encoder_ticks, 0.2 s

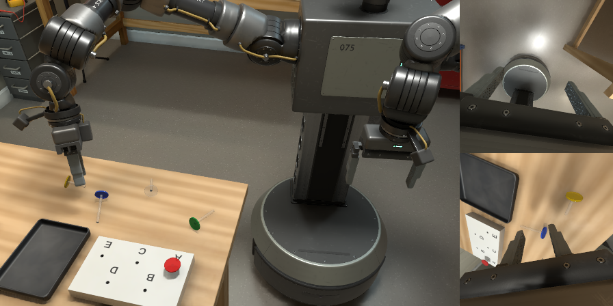R joints -18 120 -1 85 -49 34 -9, 475 -647 78, 30 12 -95, -86 -40 -33, 43. L joints 138 -7 -124 100 -42 41 -161, 457 -16 107, 0 0 -100, 0 -100 0, 110. Torso joints 533. Camera 1035 -266 654, -75 -7 -65, -9 100 0
1847,3408,2033,3011,1486,2432,1943,43,3622,1974,633,3185,1576,2514,222,110,533

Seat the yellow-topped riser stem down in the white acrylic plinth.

1752,3463,2024,2899,1431,2521,1998,43,3622,1974,632,3184,1576,2514,221,110,533
